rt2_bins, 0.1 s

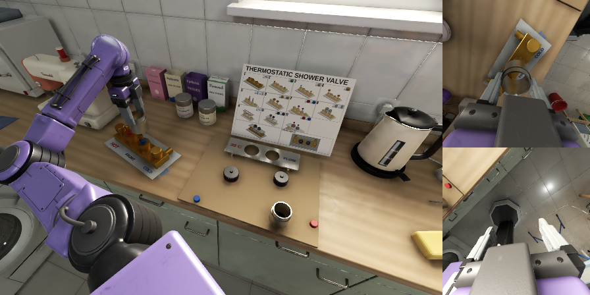R 353 -235 268, 0 0 -100, 0 -100 0, 94. L 263 671 190, 0 -1 -100, -82 -57 1, 58. Base. Head 47 46. Camera 105 60 604, 47 51 -72, 74 -68 0

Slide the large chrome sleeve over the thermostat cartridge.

0 128 128 128 128 128 128 0 124 139 127 128 128 128 128 128 128 128 128 128
